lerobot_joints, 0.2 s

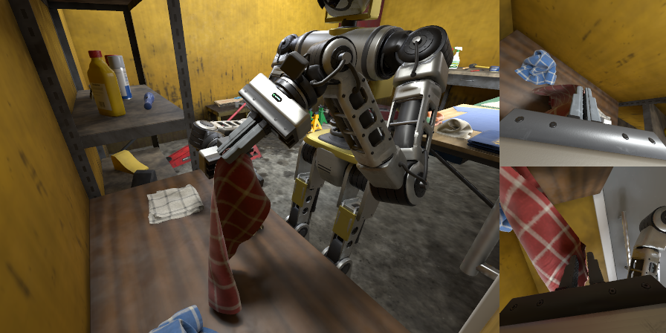R joints 38 -13 -23 64 78 -71 -71, 480 181 1028, -8 98 -19, -100 -8 0, 17. L joints 33 20 -8 120 23 -94 -137, 541 212 1120, 80 -15 -59, 15 -89 43, 4. Torso joints 484. Base. Camera 685 517 1269, -46 -76 -46, -85 52 -2
{"right_j1.pos": 37.6, "right_j2.pos": -12.5, "right_j3.pos": -23.2, "right_j4.pos": 64.5, "right_j5.pos": 78.2, "right_j6.pos": -71.3, "right_j7.pos": -71.4, "right_grip.pos": 16, "left_j1.pos": 32.8, "left_j2.pos": 19.6, "left_j3.pos": -7.9, "left_j4.pos": 120.4, "left_j5.pos": 23.5, "left_j6.pos": -93.5, "left_j7.pos": -136.9, "left_grip.pos": 3, "t1.pos": 484.2, "forward.pos": 0.0, "left.pos": 0.0, "turn_left.pos": 0.0}

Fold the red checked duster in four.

{"right_j1.pos": 37.5, "right_j2.pos": -12.3, "right_j3.pos": -23.3, "right_j4.pos": 65.7, "right_j5.pos": 78.0, "right_j6.pos": -71.5, "right_j7.pos": -70.4, "right_grip.pos": 14, "left_j1.pos": 32.8, "left_j2.pos": 19.6, "left_j3.pos": -7.9, "left_j4.pos": 120.4, "left_j5.pos": 23.5, "left_j6.pos": -93.5, "left_j7.pos": -136.9, "left_grip.pos": 4, "t1.pos": 484.2, "forward.pos": 0.1, "left.pos": 0.0, "turn_left.pos": 0.0}
